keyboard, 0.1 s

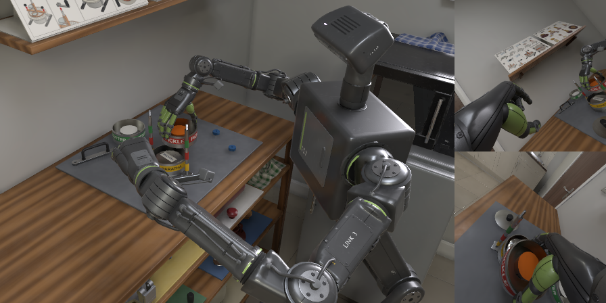R -120 796 1300, -1 100 1, -68 0 -73, 96, tips 15 -18 119, 22 111 121, 4 111 123, -13 107 121, -28 103 103. L -178 590 815, -35 71 62, 35 71 -61, 23, tips 15 -20 125, 15 -74 125, 6 -43 74, -9 -40 66, -21 -39 60. Base. Camera 933, 3 56 83, 100 -5 0

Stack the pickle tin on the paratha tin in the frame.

R> s1 x1
